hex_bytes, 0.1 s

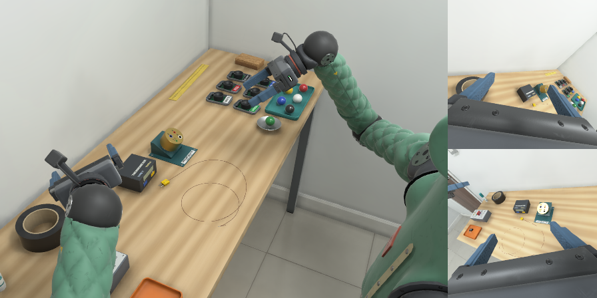R 93 573 976, -81 57 -14, -7 15 99, 110. L -265 570 667, -35 28 89, 85 -29 43, 110. Camera 834, 2 62 79, 100 -4 0

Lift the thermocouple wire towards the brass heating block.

80677987D8477B27BF000800800800800800800000
